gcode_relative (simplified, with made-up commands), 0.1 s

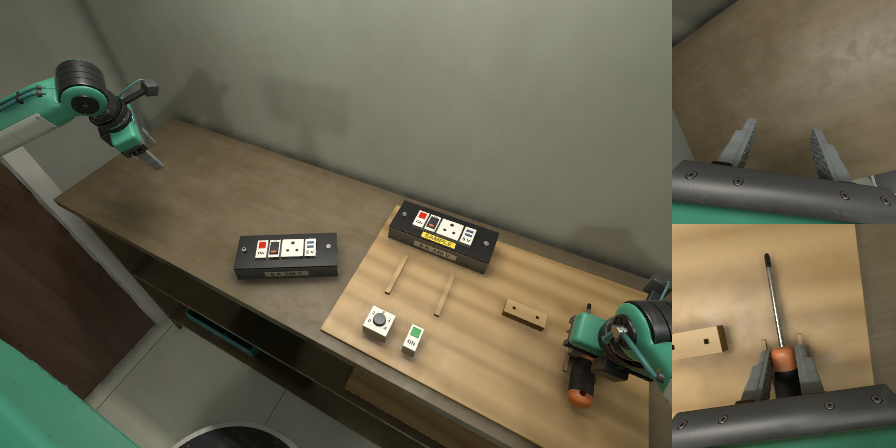R 578 -526 29, 28 -1 -96, -2 -100 1, 26. L 557 407 147, 33 11 -94, -55 -79 -28, 61. Base. Camera 195 -291 635, 56 34 -76, 48 -88 -4

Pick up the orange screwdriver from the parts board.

T1 G91 G1 X-1.1 Y2.6 Z12.0 A0.5 B-0.1 C-1.0 S14.5
T2 G91 G1 X-1.3 Y-14.3 Z5.0 A-0.9 B0.4 C0.5 S60.9
